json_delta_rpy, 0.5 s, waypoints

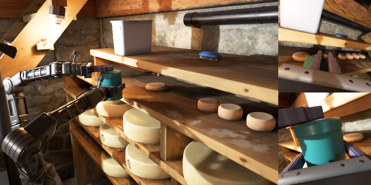R 492 -55 1435, 75 66 1, 66 -75 0, 105. L 480 -66 1530, 90 -44 0, -44 -90 0, 21. Camera -40 -1211 1751, 49 83 -27, 86 -52 -3

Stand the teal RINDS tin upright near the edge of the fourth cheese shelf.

{"right": {"position": {"x": -0.2, "y": 0.2, "z": 0.3}, "rotation": {"roll": 0.1, "pitch": 0.1, "yaw": 0.0}, "grip": 0.86}, "left": {"position": {"x": 0.1, "y": -0.3, "z": 20.8}, "rotation": {"roll": -0.1, "pitch": 0.0, "yaw": 0.0}, "grip": 0.16}}
